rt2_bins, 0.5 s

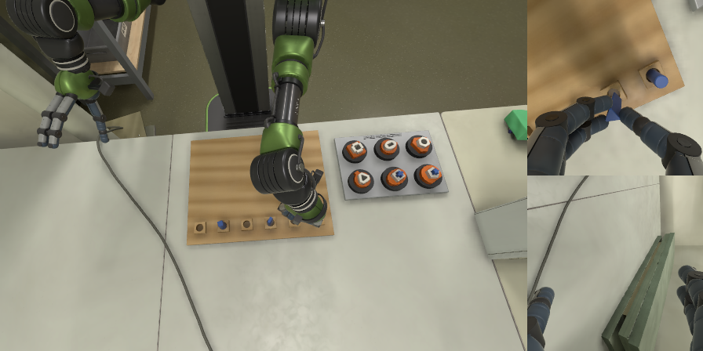R 460 -317 255, 82 -21 -53, 51 -13 85, 126, tips 0 -75 146, 12 74 147, -12 74 147. L 638 159 92, -3 -5 -100, 56 82 -6, 8, tips 0 13 145, 12 -11 147, -12 -13 146. Base. Camera 771 99 742, -36 -3 -93, 7 100 -6

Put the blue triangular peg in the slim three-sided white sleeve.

0 128 128 128 128 128 128 0 128 128 128 128 128 128 128 128 128 92 202 147 128 128 183 255 128 126 127 128 129 128 128 130 128 128 128 128
